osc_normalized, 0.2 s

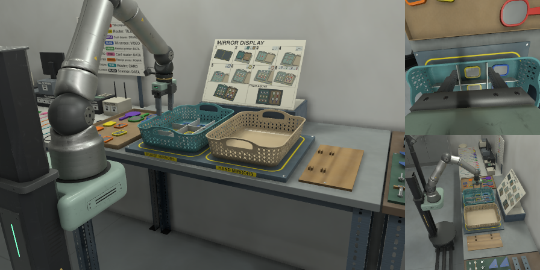R 563 72 99, 0 6 -100, 100 0 0, 72. Base. Camera -583 -751 479, 82 47 -33, 48 -87 -4

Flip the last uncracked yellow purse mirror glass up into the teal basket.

[0.022, 0.295, 0.019, 0.126, 0.008, 0.001, -0.31, 0.000, 0.000, 0.000]
